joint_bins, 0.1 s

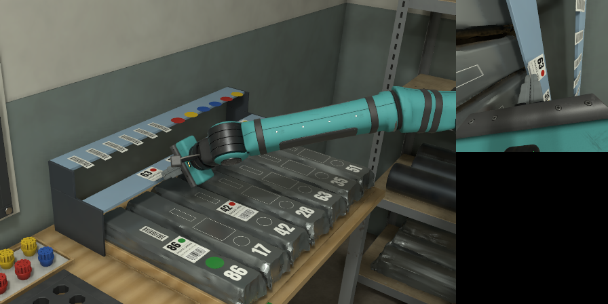R joints -18 20 85 -47 39 153, 981 195 137, 75 -24 -62, 59 -18 79, 0. Camera 509 1312 782, 25 -87 -43, -95 -30 5

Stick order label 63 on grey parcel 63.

128 128 125 131 130 124 0
